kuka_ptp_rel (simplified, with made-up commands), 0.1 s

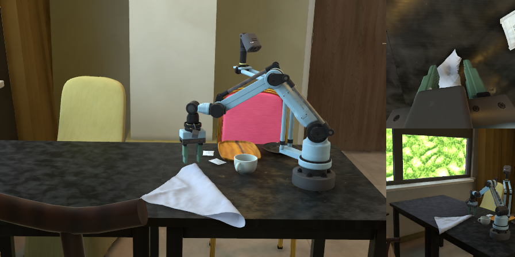R joints 51 43 123 0 90 57, 303 -370 41, 0 1 -100, -95 31 0, 47. Camera 1416 1206 717, -56 -79 -27, -82 57 2

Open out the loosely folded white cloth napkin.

PTP_REL {A1 -0.73, A2 -1.65, A3 -3.16, A4 -0.01, A5 0.02, A6 -5.00}
GRIP(75.6)
